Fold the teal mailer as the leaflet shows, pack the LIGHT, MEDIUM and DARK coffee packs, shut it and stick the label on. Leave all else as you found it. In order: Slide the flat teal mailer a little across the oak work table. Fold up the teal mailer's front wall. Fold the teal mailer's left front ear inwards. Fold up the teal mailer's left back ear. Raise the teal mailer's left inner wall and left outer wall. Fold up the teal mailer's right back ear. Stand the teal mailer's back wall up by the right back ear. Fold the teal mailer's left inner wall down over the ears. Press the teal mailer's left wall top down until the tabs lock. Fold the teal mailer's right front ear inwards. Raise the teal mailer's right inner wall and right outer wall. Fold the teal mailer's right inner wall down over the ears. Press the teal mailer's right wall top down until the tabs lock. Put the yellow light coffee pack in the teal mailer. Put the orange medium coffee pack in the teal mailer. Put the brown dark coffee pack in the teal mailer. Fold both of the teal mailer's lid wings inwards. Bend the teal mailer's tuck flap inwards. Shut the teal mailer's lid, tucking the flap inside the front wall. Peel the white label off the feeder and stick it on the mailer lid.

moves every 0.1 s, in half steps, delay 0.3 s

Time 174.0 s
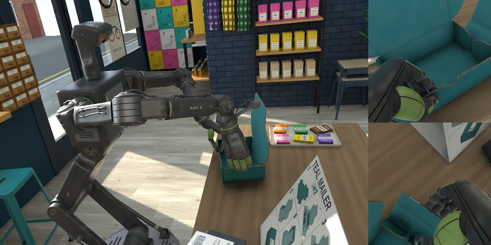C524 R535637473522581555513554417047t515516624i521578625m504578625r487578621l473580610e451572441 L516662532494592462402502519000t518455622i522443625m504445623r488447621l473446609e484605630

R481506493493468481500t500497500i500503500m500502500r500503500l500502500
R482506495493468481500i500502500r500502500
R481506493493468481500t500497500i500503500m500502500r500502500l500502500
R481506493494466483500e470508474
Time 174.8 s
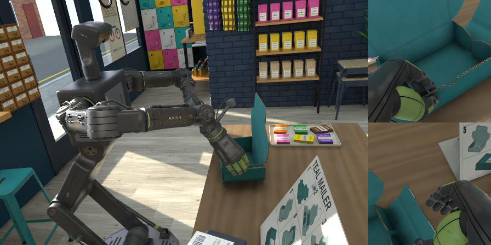C524 R527637468516581556562536430058t515510624i521584625m504583625r487583621l472586610e435574425 L516662532494592462402502519000t518455622i522443625m504445623r488447621l473446609e484605630

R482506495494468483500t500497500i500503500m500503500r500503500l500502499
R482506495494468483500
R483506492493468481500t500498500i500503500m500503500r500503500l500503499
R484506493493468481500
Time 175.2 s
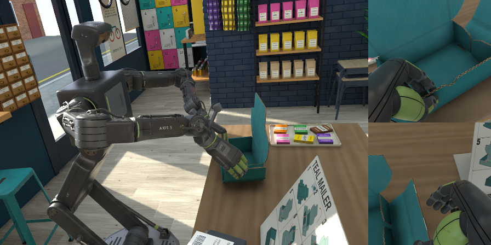C524 R524639467515582555581522446063t515508624i521586625m504586625r487586621l472589609e428578420 L516662532494592462402502519000t518455622i522443625m504445623r488447621l473446609e484605630

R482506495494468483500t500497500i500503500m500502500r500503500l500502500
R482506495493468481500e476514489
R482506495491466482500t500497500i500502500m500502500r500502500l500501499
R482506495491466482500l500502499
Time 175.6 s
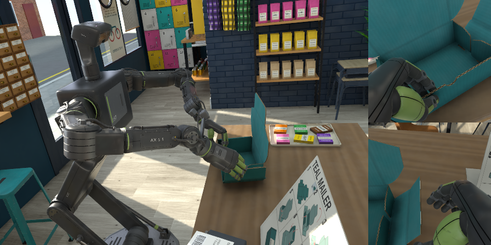C524 R521640465513583554593509464068t515506624i521588626m504589625r487589622l472592608e423582417 L516662532494592462402502519000t518455622i522443625m504445623r488447621l473446609e484605630

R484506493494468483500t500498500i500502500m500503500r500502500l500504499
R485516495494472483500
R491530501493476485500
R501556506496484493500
